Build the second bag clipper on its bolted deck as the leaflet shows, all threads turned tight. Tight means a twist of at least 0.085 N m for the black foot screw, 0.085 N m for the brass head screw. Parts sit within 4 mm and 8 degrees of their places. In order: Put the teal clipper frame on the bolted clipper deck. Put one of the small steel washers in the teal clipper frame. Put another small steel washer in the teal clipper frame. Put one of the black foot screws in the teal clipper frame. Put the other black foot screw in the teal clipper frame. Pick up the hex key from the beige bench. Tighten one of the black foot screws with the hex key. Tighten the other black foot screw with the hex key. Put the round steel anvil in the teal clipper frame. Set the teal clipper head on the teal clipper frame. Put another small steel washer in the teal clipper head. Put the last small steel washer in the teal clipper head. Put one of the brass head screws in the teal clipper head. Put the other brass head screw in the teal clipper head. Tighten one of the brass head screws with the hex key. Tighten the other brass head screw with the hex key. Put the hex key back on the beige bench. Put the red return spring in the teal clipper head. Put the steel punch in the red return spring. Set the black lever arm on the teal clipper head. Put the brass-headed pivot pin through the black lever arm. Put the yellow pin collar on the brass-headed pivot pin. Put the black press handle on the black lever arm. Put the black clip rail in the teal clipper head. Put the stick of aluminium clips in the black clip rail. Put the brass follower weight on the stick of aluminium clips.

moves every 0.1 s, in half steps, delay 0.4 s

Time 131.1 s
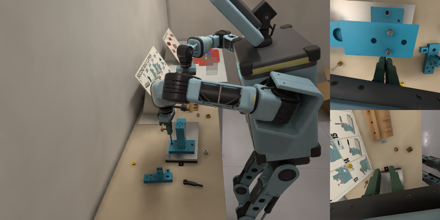C531 R519658578500600500599500484021e581607624 L488680495502600501459502409005e502587430

L502504501506606499500e496516492
L502504501506606499500
L502504501506606499500
L500504500504608498500
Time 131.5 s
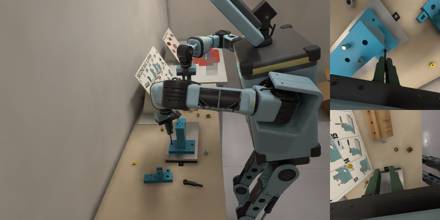C531 R519658578499600500599500484021e581607624 L488680495503600502411503455005e501591427

L500504500504608498500e498516496
L500504500505606496500
L500504500507606498500
L501504498506606499500e500512497
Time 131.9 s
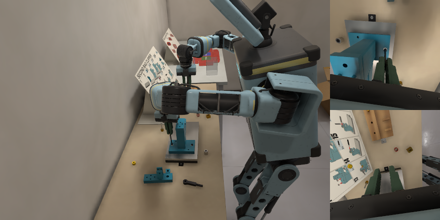C531 R519658578500600500599500484021e581607624 L488680495503600502405503531005e500595425

L501504498506606499500
L500504500506608499500
L500504500504606498500
L500504500504606498500e499506502
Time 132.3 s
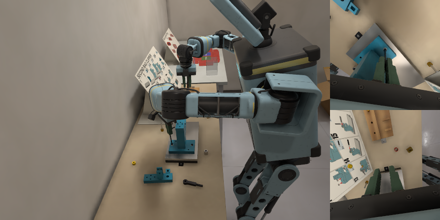C531 R519658578500600500599500484021e581607624 L488680495505600501464501593005e500598424

L500504500506602499500
L500504500504588501500
L500502500503568500500
L500496500503540500500
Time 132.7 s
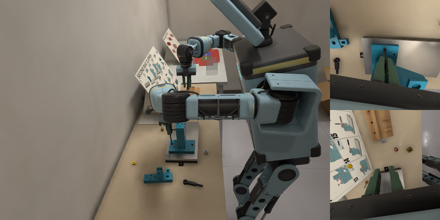C531 R519658578500600500599500484021e581607624 L488680495505600500531498595005e500601424

L500490500500508500500
L500488500497460500500
L500494500497418500500
L500500500497400500500e502488501
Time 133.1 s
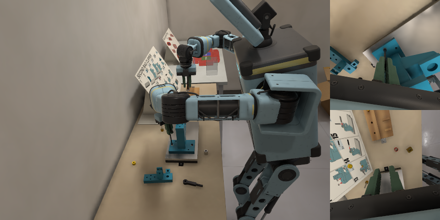C531 R519658578500600500599500484021e581607624 L488680495504600499584497554005e500602424

L500502500494398501500
L500500500494396501500
L502502501496396499500
L500500500496396499500
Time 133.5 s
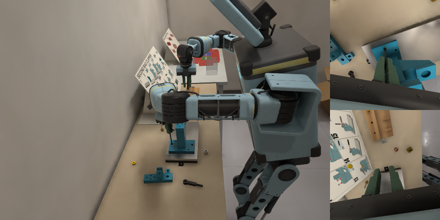C531 R519658578499600500599500484021e581607624 L488678495504600500558497581005e500601423

L500500500494396501500e502484504
L500500500494396501500
L500498500496396502500
L500500500494396501500
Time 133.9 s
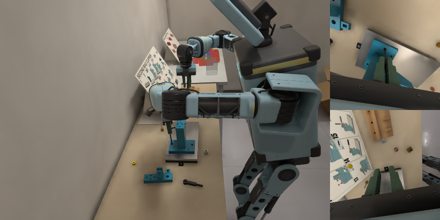C531 R519658578500600500599500484021e581607624 L488679495505600501485500599005e500599424

L500500500494396501500e502482507
L500500500494396501500
L500500500496396502500
L500500500496396502500
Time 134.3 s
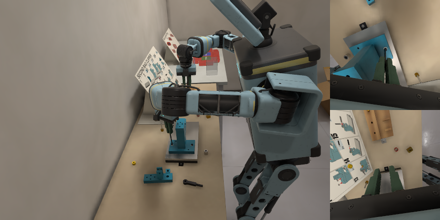C531 R519658578500600500599500484021e581607624 L488678495505600502426502568005e500596424

L500500500494398501500e504480511
L500500500496396499500
L499498502494396501500
L500500500494396501500
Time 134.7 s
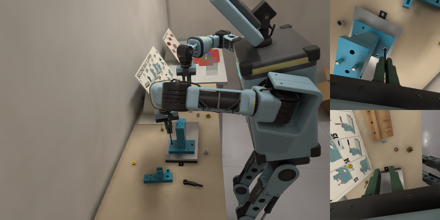C531 R519658578499600500599500484021e581607624 L488678495503600502401503487005e501592426

L500500500494396501500e509476514
L501500498494396501500
L500498500494396501500
L500502500494396501500
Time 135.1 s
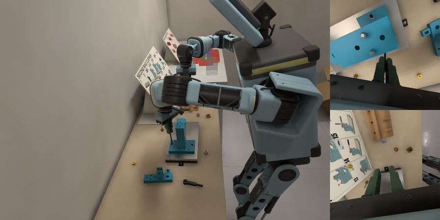C531 R519658578500600500599500484021e581607624 L488678496503600501438503421005e502589428

L498500499496398502500
L500500500496398502500
L500500500494398501500
L500500500496408499500e504492511
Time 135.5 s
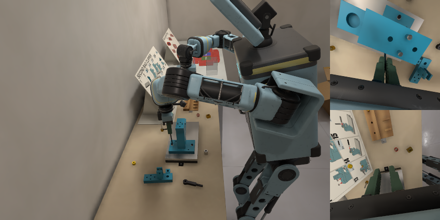C531 R519658578500600500599500484021e581607624 L488679495503600501511500401005e503584431

L500500500497426500500
L500502500497456500500
L500506500
L503510500
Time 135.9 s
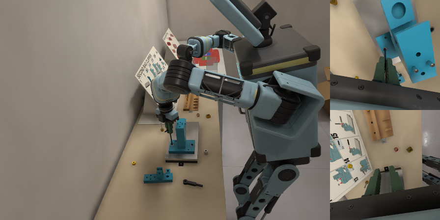C531 R519658578500600500599500484021e581607624 L488679495503600500576498435005e505580435

L500508500
L500504500
hold
hold
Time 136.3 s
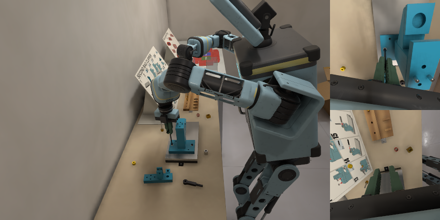C531 R519658578499600500599500484021e581607624 L488679495503600499591497458005e506579437

L502504501503544500500e487528475
L502504501506588499500
L500504500507604498500
L500504500507606498500
L500504500506606499500
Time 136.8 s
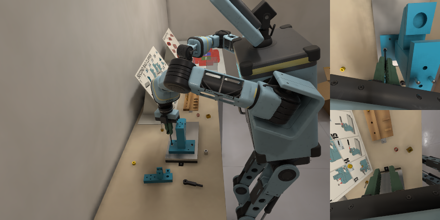C531 R519658578500600500599500484021e581607624 L488680495503600499591497458005e506580437

L502504501506606499500
L500504500506606499500
L500504500506606499500
L500504500506608499500
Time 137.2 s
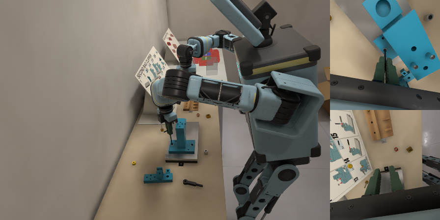C531 R519658578500600500599500484021e581607624 L488680495502600500551499414005e503586431

L500504500504606498500
L500504500504606498500e496516492
L500504500507606498500
L500504500507606498500
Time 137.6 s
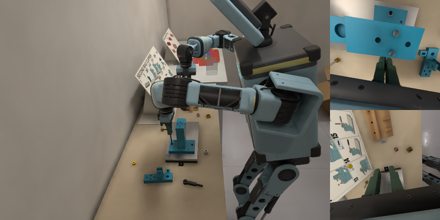C531 R519658578500600500599500484021e581607624 L488680495502600501467502406005e501590428

L502504501506606499500
L502504501506606499500e498514496
L500504500507608498500
L500504500505606496500
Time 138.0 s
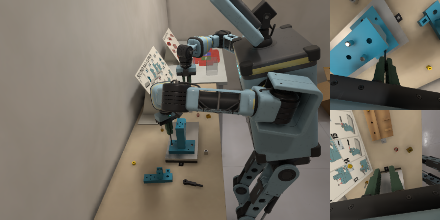C531 R519658578500600500599500484021e581607624 L488680495503600501410503456005e500594426

L500504500506606499500
L501504498506608499500e500510497
L501504498506608499500
L500504500504606498500
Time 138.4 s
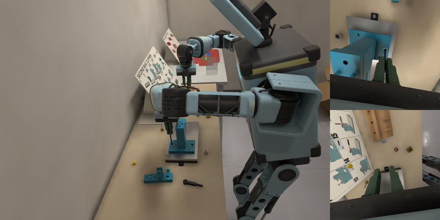C531 R519658578499600500599501484021e581607624 L488680495504600502405503532005e500597424

L500504500504606498500
L500504500504606498500
L500504500506606499500e498506499
L500504500506606499500
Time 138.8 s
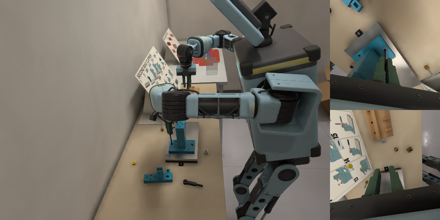C531 R519658578499600500599501484021e581607624 L488680495504600501456501590005e500599424

L500504500506602499500
L500504500504590498500
L500502500504570498500
L500496500503540500500
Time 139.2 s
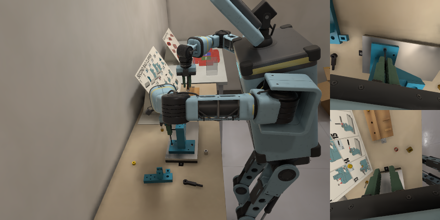C531 R519658578500600500599500484021e581607624 L488680495505600500532499595005e500602424

L500490500500506500500
L500488500497460500500
L500494500497418500500e502486501
L500500500496400502500
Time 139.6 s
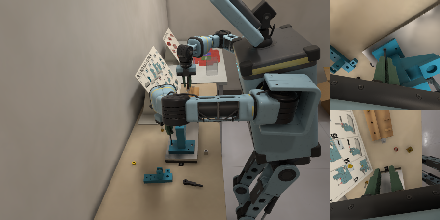C531 R519658578500600500599500484021e581607624 L488680495504600499582497557005e499603423

L500500500494396501500
L502502501496396499500
L500500500496396499500
L500500500494398501500e502486501
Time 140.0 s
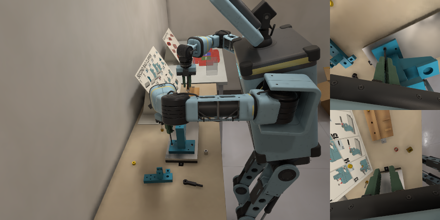C531 R519658578499600500599500484021e581607624 L488679495504600500566497575005e500602423

L500500500494396501500
L500500500496396502500
L500502500494396501500
L500500500494396501500
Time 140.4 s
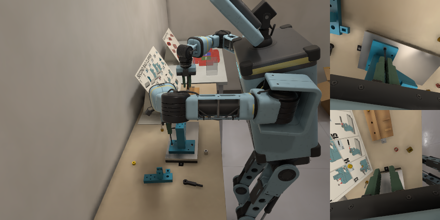C531 R519658578500600500599500484021e581607624 L488679495505600501494500600005e500600423

L499498502496396502500e502482504
L500500500496396502500
L500500500494398501500
L500500500494396501500
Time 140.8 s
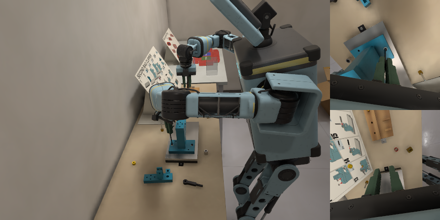C531 R519658578499600500599500484021e581607624 L488679495505600501426503567005e500598424

L498500499494396501500e504480508
L500500500496396499500
L500500500496396502500
L500500500494396501500
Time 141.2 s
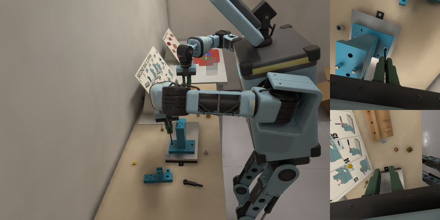C531 R519658578500600500599500484021e581607624 L488679495504600502400504497005e500595425

L500500500494398501500
L500500500494396501500e506478515
L500500500494396501500
L500498500494396501500
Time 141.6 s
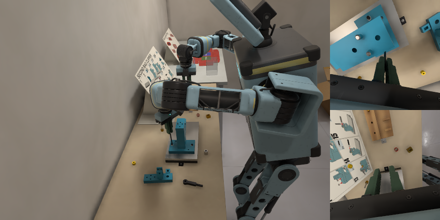C531 R519658578499600500599500484021e581607624 L488679495503600502431503427005e501591426

L500500500496396502500
L501500498496396502500
L500500500496400499500
L500500500496410499500
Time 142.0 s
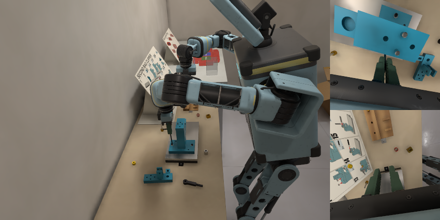C531 R519658578500600500599500484021e581607624 L488679495503600501492501400005e502587429

L500500500496426499500
L500502500497456500500
L500508500
L500510500500498500500
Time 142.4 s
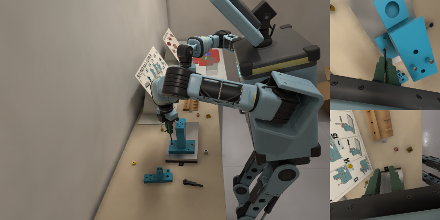C531 R519658578500600500599500484021e581607624 L488679495503600500570498429005e504583432

L500508500
hold
hold
L502504501503544500500e498504496
